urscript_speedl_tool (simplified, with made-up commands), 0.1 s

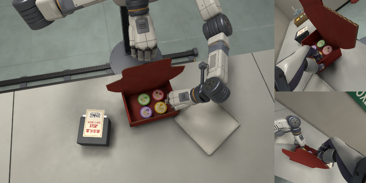R 36 559 354, 8 100 -4, 18 -5 -98, 0, tips 15 44 124, 21 54 126, 4 50 125, -13 51 122, -27 53 109. L 156 820 285, -1 99 14, 100 0 10, 4, tips 17 -37 124, 24 -57 126, 5 -54 125, -10 -42 56, -22 -42 51. Base. Camera 883, 0 93 37, 100 1 0

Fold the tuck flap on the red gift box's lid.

right: speedl(in_tool([0.000, 0.000, 0.000, 0.00, 0.00, 0.00]), a=5)
right: rq_move(255)
right: set_thumb([0.000, 0.000, 0.000])
right: set_index([0.000, 0.000, 0.000])
right: set_middle([0.000, 0.000, 0.000])
right: set_ring([0.000, 0.000, 0.000])
right: set_little([0.000, 0.000, 0.000])
left: speedl(in_tool([0.000, 0.000, 0.000, 0.00, 0.00, 0.00]), a=5)
left: rq_move(255)
left: set_thumb([0.000, 0.000, 0.000])
left: set_index([0.000, 0.000, 0.000])
left: set_middle([0.000, 0.000, 0.000])
left: set_ring([0.000, 0.000, 0.000])
left: set_little([0.000, 0.000, 0.000])
set_base([0.000, 0.000, 0.00])
